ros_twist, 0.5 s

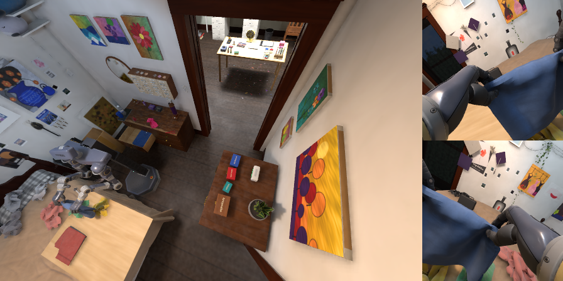R 500 -91 337, 52 21 -83, 85 0 53, 1, tips 20 43 123, 16 61 126, 4 58 124, -12 53 121, -28 54 109. L 500 98 337, 52 -21 -83, -85 0 -53, 2, tips 18 -43 122, 24 -61 126, 5 -59 126, -13 -53 122, -27 -54 109. Base. Camera 91 1491 1782, -43 -22 -88, -32 95 -8

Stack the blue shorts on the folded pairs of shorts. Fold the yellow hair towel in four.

right_twist: {linear: {x: 0.000, y: 0.000, z: 0.000}, angular: {x: 0.00, y: 0.00, z: 0.00}}
right_gripper: {position: 0.000}
right_thumb: {thumb_x: 0.000, thumb_y: 0.000, thumb_z: 0.000}
right_index: {index_x: 0.000, index_y: 0.000, index_z: 0.000}
right_middle: {middle_x: 0.000, middle_y: 0.000, middle_z: 0.000}
right_ring: {ring_x: 0.000, ring_y: 0.000, ring_z: 0.000}
right_little: {little_x: 0.000, little_y: 0.000, little_z: 0.000}
left_twist: {linear: {x: 0.000, y: 0.000, z: 0.000}, angular: {x: 0.00, y: 0.00, z: 0.00}}
left_gripper: {position: 0.000}
left_thumb: {thumb_x: 0.000, thumb_y: 0.000, thumb_z: 0.000}
left_index: {index_x: 0.000, index_y: 0.000, index_z: 0.000}
left_middle: {middle_x: 0.000, middle_y: 0.000, middle_z: 0.000}
left_ring: {ring_x: 0.000, ring_y: 0.000, ring_z: 0.000}
left_little: {little_x: 0.000, little_y: 0.000, little_z: 0.000}
cmd_vel: {linear: {x: 0.000, y: 0.000}, angular: {z: 0.000}}
